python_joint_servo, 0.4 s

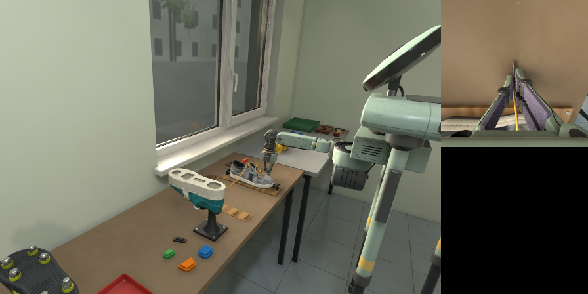R joints 82 86 -88 91 -94 91 100, 675 -324 776, 0 1 -100, -100 0 0, 2. Torso joints 621. Base. Camera 157 1003 1439, 51 -79 -33, -83 -55 3
arm.servo_j([1.424, 1.498, -1.543, 1.592, -1.639, 1.595, 1.739])
arm.gripper.move(0.002)
torso.move(0.621)
base.move(0.000, 0.000, 0.000)

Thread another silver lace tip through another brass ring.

arm.servo_j([1.425, 1.519, -1.529, 1.587, -1.626, 1.609, 1.724])
arm.gripper.move(0.000)
